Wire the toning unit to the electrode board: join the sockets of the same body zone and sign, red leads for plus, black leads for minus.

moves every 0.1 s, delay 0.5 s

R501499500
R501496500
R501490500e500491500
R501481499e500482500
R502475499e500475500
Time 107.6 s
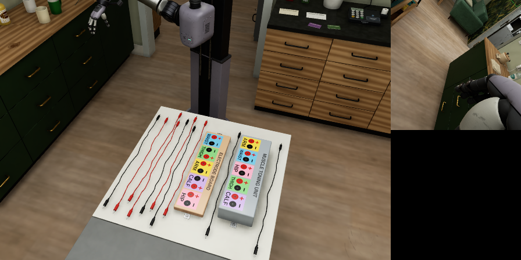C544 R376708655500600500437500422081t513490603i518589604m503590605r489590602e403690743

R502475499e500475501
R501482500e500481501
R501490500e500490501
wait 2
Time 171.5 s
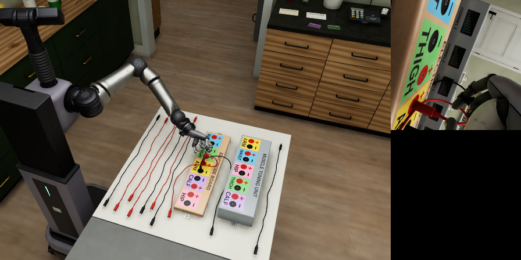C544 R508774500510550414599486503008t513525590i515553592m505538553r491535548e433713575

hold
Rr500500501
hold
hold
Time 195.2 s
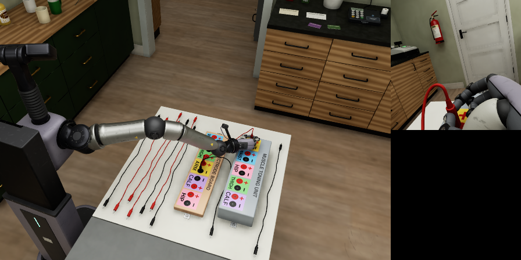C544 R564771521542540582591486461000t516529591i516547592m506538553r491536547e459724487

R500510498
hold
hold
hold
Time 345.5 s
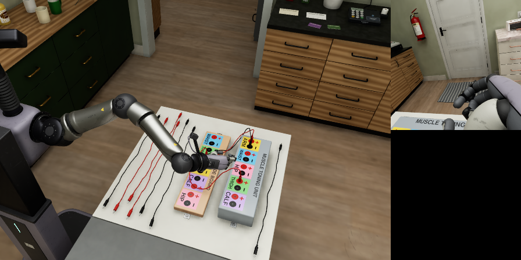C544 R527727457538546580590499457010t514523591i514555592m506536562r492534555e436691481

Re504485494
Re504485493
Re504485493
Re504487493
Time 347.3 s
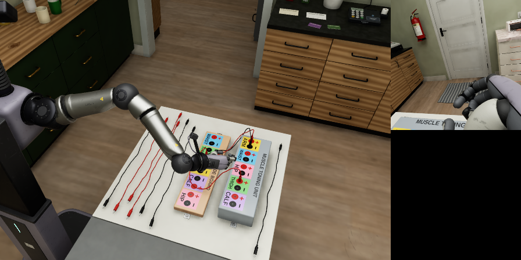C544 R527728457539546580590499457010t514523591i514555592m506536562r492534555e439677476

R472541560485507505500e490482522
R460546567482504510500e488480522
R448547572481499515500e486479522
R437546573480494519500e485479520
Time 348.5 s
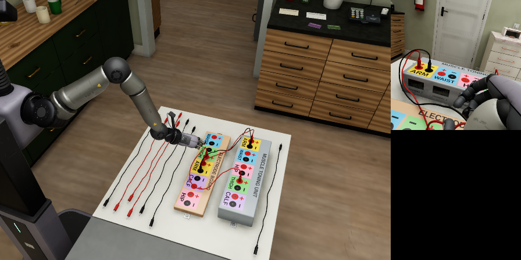C544 R499759503533579551589491456010t514523591i514555592m506536562r492534555e430662493

hold
hold
hold
hold
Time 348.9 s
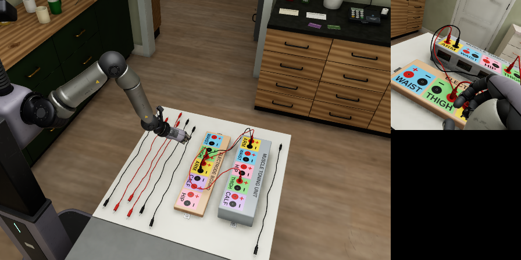C544 R484765513516588545594499467010t514523591i514555592m506536562r492534555e427658496

hold
R499499499
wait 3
R502502509
R505505519
R510510534
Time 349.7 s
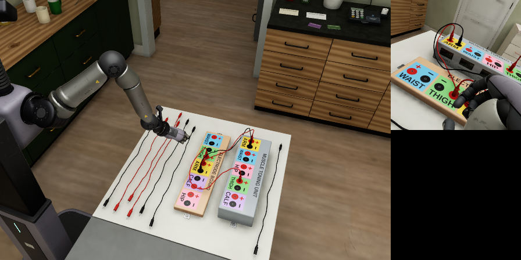C544 R483765513515588544595500468010t514523591i514555592m506536562r492534555e427658496

R514513545500500499500
R516516552
R517518555
R517520556
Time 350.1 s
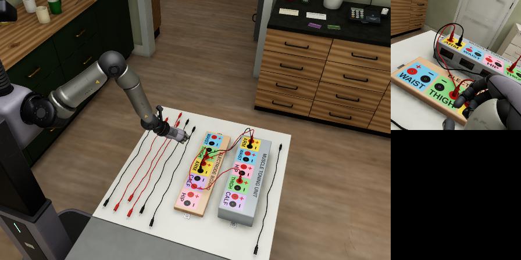C544 R483765514514588544595500468010t514523591i514555592m506536562r492534555e427658496

R516523554
R512527546
R508530535
R504529521
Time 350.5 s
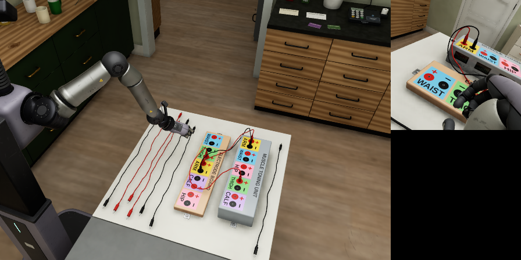C544 R488770528515588544595500468010t514523591i514555592m506536562r492534555e426665506

R502524510
R500515503
hold
hold
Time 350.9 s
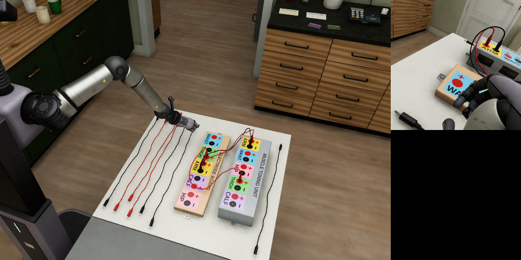C544 R494778545515588544595500468010t514523591i514555592m506536562r492534555e423677519

hold
hold
R502505507
R504511515
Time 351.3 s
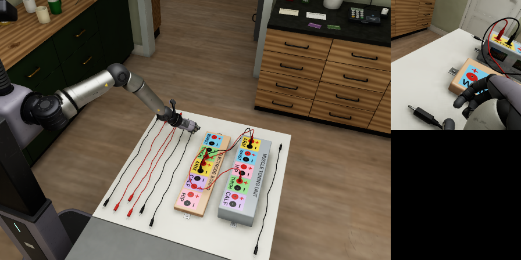C544 R495785549515588544595500468010t514523591i514555592m506536562r492534555e422688522

R505516519
R504518518
R502516513
R501514508
R500510504
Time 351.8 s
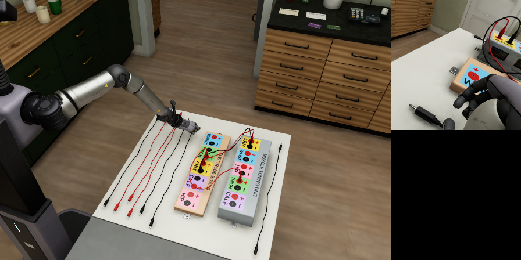C544 R495786550515588545595500468010t514523591i514555592m506536562r492534555e422689523

R499508501
hold
hold
hold
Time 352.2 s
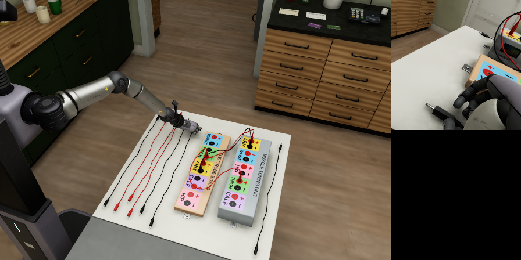C544 R497792555515588544595500468010t514523591i514555592m506536562r492534555e419699526

hold
Rt501504500i501495500
hold
Ri501495500
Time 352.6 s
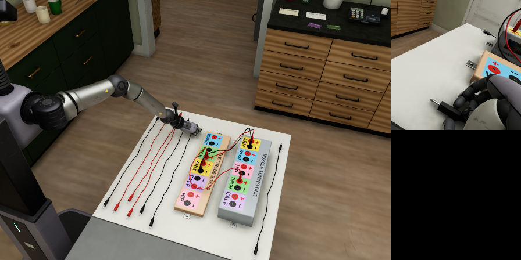C544 R497795556515588544595500468010t514523591i514555592m506536562r492534555e418704526

Rt500502500i500495500
Rt500502500i500495500
Rt500502498i501496497
Rt501512493i503487491m500500498r500500498
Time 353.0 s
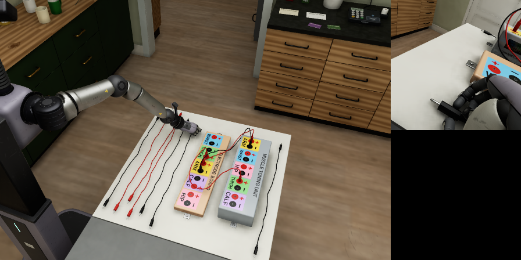C544 R497795556515588544595500468007t514525591i515552592m506536562r492534555e418704526

Rt503521486i505481484m500500497
R499499500t504523485i505480484r500500497
Rt504524484i505478483m500500497
Rr500500498
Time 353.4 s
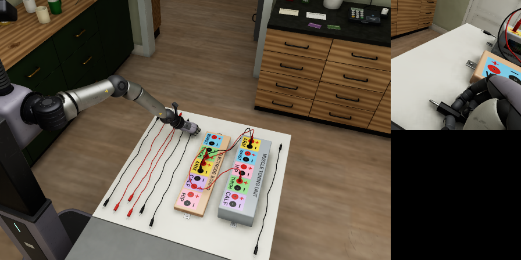C544 R497795556515588544595500468003t515527591i515548593m506536562r492534555e418704526

Rt503520487i505481486m500500497r500500498
Rt502516490i503484489r500500498
Rt501512494i502488493m500500497r500500498
R499498500t501511494i502489493r500500498
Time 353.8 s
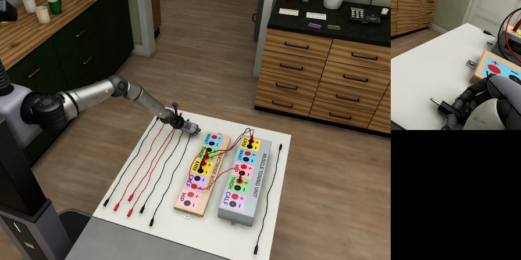C544 R497795556515588544595500468000t515529589i516547591m506536559r492534553e418704526

R499493500m500500498r500501498
R499487499
R498477497
R497468493t502512494m500501499r500501499
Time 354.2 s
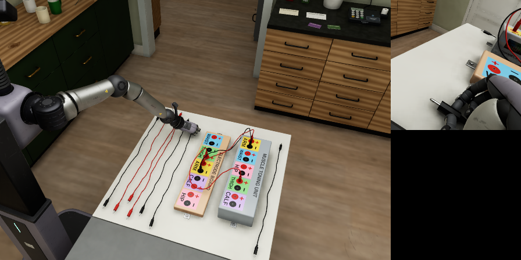C544 R497795556515588544595500468000t515529590i516547591m506536556r492534550e418704526

R494463485
R492462478
R490468474
R490476475
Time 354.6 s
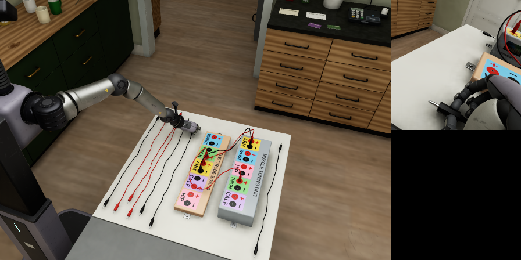C544 R497793556515588544595500468001t514528590i517546591m506536554r492535548e418702526

R492485482
hold
hold
hold
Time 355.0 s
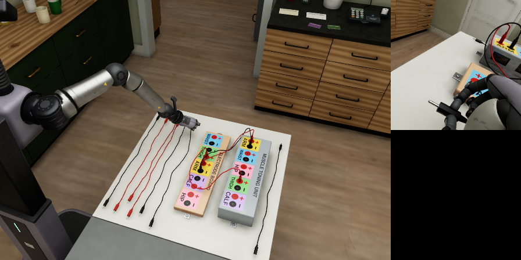C544 R495782551515588544595499468001t514528590i517546591m506537553r492536547e420689524

hold
hold
hold
B507498500
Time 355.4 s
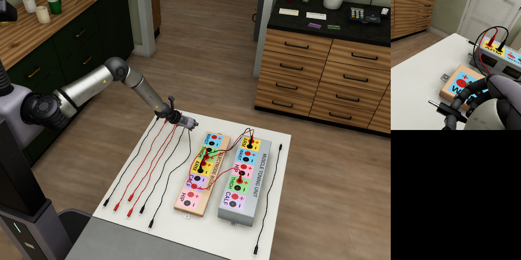C544 R493777546515588545595500468001t514528590i517546591m506537553r492536547e423679520

Rt504512494i501489494 B520495500
B534491501
B545488501
B553486501
B557485501
Rt501513493i503488492 B558485501
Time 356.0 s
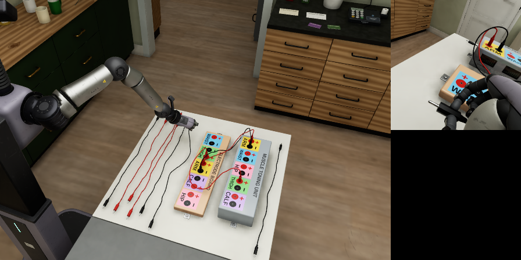C544 R493777546515588545595500468001t514528590i517546591m506537553r492536547e423679520

B555486500
Rt501514493i503487492 B548488500
Rt501514492i503487491 B537490501
Rt501515492i503486491 B525493501
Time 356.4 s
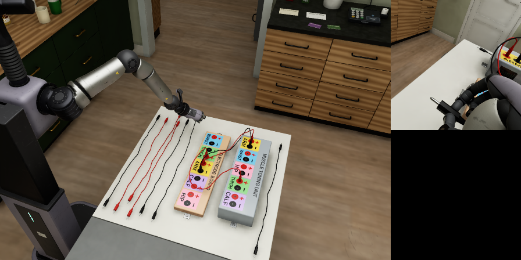C544 R505777562515588545595500469001t517528590i515547592m506537553r492536547e434679536

B512497500
hold
hold
hold
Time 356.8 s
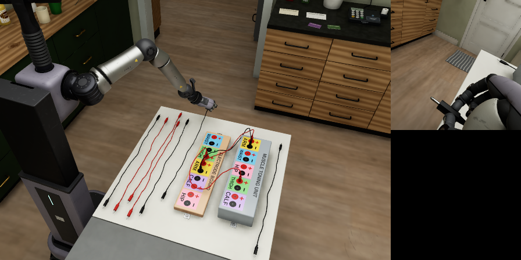C544 R519778583515588544595500469001t517528590i515547592m506537553r492536547e448679556

hold
hold
hold
hold
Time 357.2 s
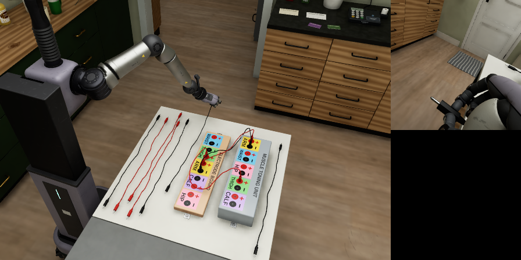C544 R523777588515588544595500469001t517528590i516547592m506537553r492536547e452678562

R495495489497499500500
R492493478493499501500
R488489465487498502500
R485487457482497503500
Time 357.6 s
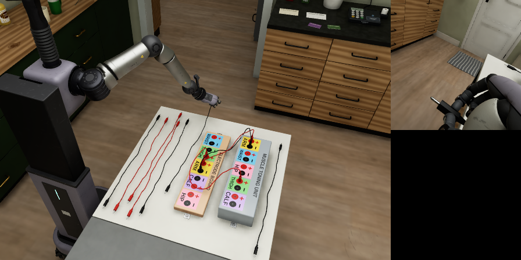C544 R522777588515588544595500469001t517528590i516547592m506537553r492536547e452679562

R483486454478496503500
R484486455476496503500
R485486458476496503500t500517490i503484488
R486487460476496504500t501519488i504482486
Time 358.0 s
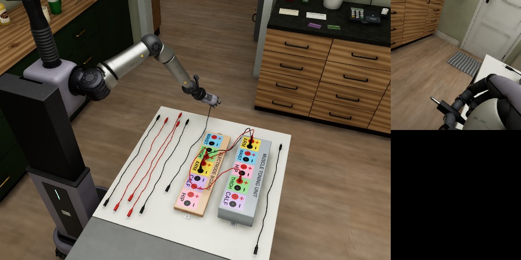C544 R521776586514590542595499470001t517528590i516547592m506537553r492536547e452677561

R486488462476496504500t501520487i504481485
R486488463475496504500
R487489464475496504500t502521487i504480484
R487488465475495503500t503522486i505479483
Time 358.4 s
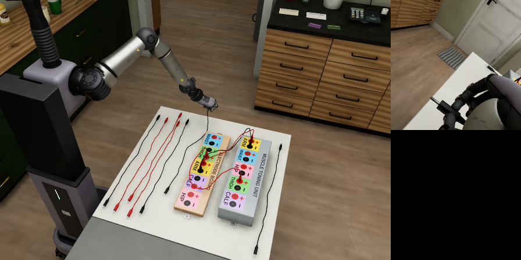C544 R517773571510597522596496474001t517528590i516547592m506537553r492536547e447671564

R488489465476495503500t503522485
R488489465476495503500
R489490465476496504500t503523484i505478481
R489490464475496504500
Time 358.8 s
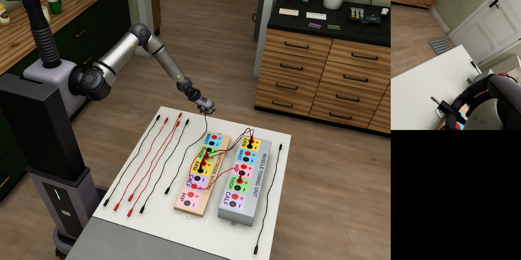C544 R512769557505600496598494480000t515529590i516547592m506537553r492536547e439670570

R490489463475496503500
R491489462475496503500
R495489460476496503500
R500491459476496504500
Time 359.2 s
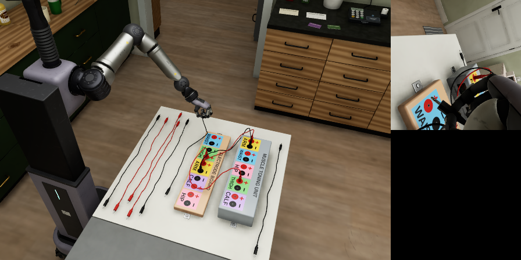C544 R509766545503595469599493487000t515529590i516547592m506537553r492536547e432674576

R512499464476495504500
R522509470477495503500
R524520479480496503500
R520529487484497502500
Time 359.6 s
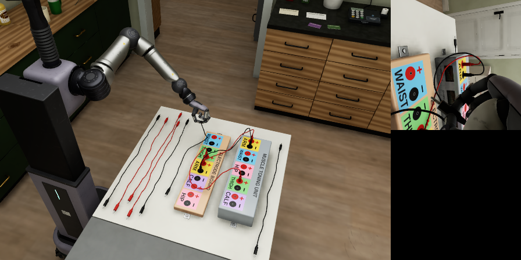C544 R506762532501583444600494494000t515529590i516547592m506537553r492536547e427681580

R513531493489498501500
R508528496
R503518498
R501509499
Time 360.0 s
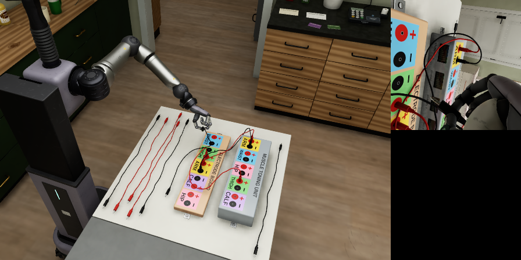C544 R508761520501565424600498500000t515529590i516547592m506537553r492536547e428693581

hold
hold
hold
R501506497499499503500
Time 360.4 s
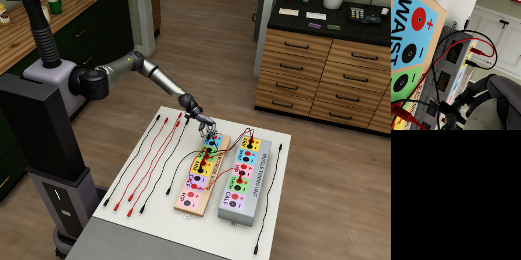C544 R514770516502553415600500503000t515529590i516547592m506537553r492536547e430710579

R504512495498498506500
R505517494497498507500
R505517494496498508500
R502515496497498506500
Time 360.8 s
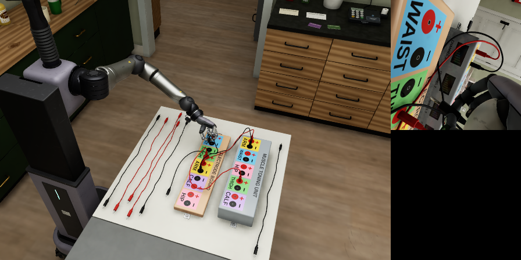C544 R515772516503553415600500503000t515529590i516547592m506537553r492536547e430712578

R501511498498499505500
hold
R499503500
hold
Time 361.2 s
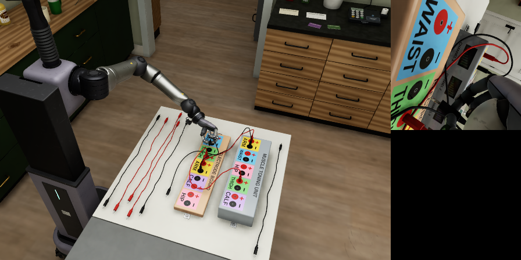C544 R516776514501551414600506505000t515529590i516547592m506537553r492536547e433713577

hold
hold
R499499500500499501500
R500500500500499502500
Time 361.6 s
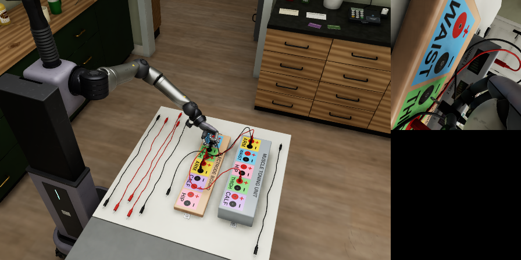C544 R517780514499549413599511506000t515529590i516547592m506537553r492536547e435715575

R500502500
R499504500
hold
hold
hold
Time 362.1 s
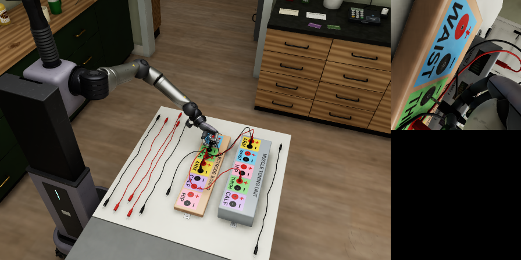C544 R517780514499549413599512506000t515529590i516547592m506537553r492536547e435715574

hold
hold
hold
R499500500499500501500
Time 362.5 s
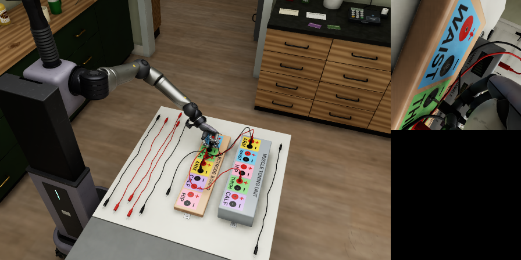C544 R517781514499549413599513506000t515529590i516547592m506537553r492536547e436715574

R499501501
R499501502500500499500
R498501502501500496500
R496500503501500493500
R495500504501501491500
R495499504501501490500
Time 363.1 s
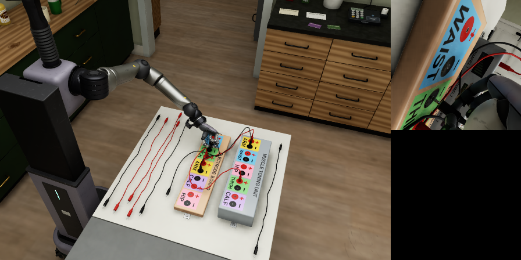C544 R517782514499549413599514506000t515529590i516547592m506537553r492536547e436715574

R495499504501501490500
R496499504501500492500
R497500503
hold
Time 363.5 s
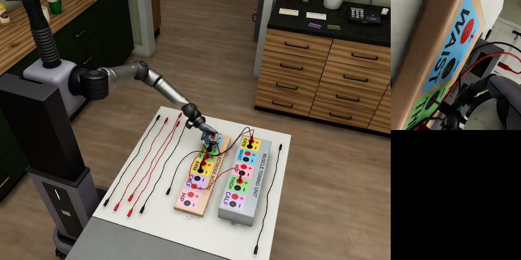C544 R516782515501549413599509506000t515529590i516547592m506537553r492536547e434717574

hold
hold
R498501502500500496500
R498502502501500493500
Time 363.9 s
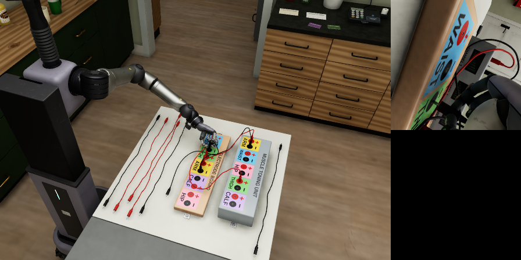C544 R515782515505549413600499505000t514529590i516547592m506537553r492536547e429722575

R498504502501500491500
R498505502501500491500
R498505501
R498505501
R498505500500499498500
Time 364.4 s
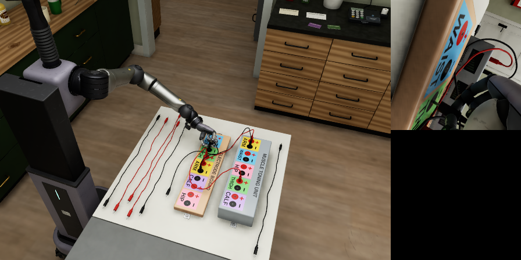C544 R515782515506549413600497505000t514529590i516547592m506537553r492536547e428724575

R498506500
R497506501
R497506502
R498506502
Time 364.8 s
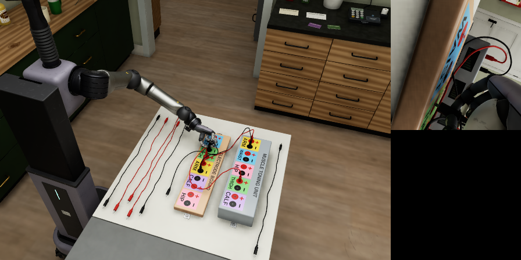C544 R515783515511549414599488505000t513529590i516547592m506537553r492536547e424730573

R500506501
R500505500
R499505499
hold
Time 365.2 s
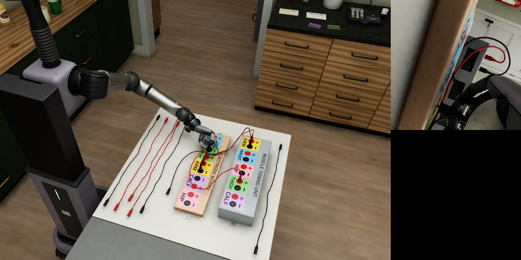C544 R515784516512549414599486506000t513530590i516547592m506537553r492536547e423732573

R498505500
hold
hold
R499502500t506518489i504481486
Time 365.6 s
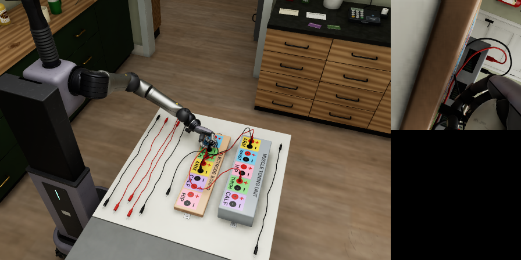C544 R515785516512549413599486506000t512530590i516547592m506537553r492536547e423732572

R499498501t502507497i501493496
R498489507t500499500i500501500
R497477513499500500500t500498500i500502500
R497459517t499497499i500503499
R496444516501501500500t500496500i500505500
R493436508502502500500t501496500i499506500m500499504r500499504
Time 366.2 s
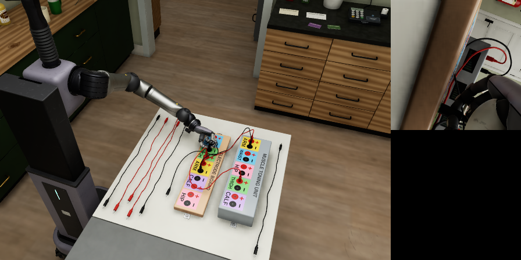C544 R515785516512549414599486506000t512530590i516547592m506537553r492536547e423732572

R488436496503502501500m500498506
R479449477504503501500t502499501m500499507r500499505
R471464459505503502500m500500505r500499504
R465481446506503502500t501500500m500501504r500499504
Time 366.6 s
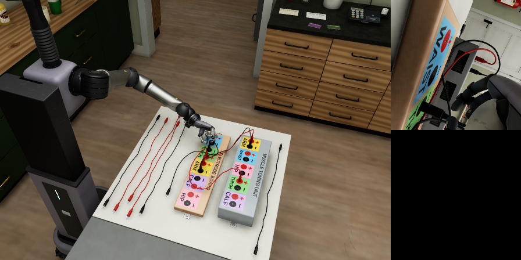C544 R515777520512548413599486506004t512527590i515550592m506537553r492536547e422728575

R464491440506504502500
R463499439506504502500
R462503439506504502500
R462506439507504502500
